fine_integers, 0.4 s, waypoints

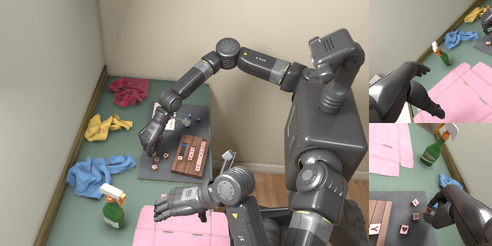R 560 8 74, 1 -1 -100, 46 89 0, 4, tips 15 32 124, 16 60 126, 6 44 65, -10 41 58, -21 41 52. L 377 349 276, 0 0 -100, -100 0 0, 96, tips 15 12 123, 21 -106 124, 4 -106 125, -13 -107 122, -28 -104 102. Base. Camera 337 762 1014, 10 -71 -70, -97 -22 8
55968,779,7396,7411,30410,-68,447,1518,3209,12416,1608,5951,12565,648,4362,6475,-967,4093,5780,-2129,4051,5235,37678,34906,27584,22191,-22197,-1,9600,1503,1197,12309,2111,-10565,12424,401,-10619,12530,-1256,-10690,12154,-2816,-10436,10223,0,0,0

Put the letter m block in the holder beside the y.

52099,-863,7273,12929,28633,-86,0,1682,4493,12021,1772,4625,12073,649,4463,6233,-1020,4177,5683,-2134,4167,5110,37699,34971,27554,22203,-22203,-5,9600,1503,1197,12309,2111,-10565,12424,401,-10619,12530,-1256,-10691,12154,-2816,-10436,10223,-10,-27,-2
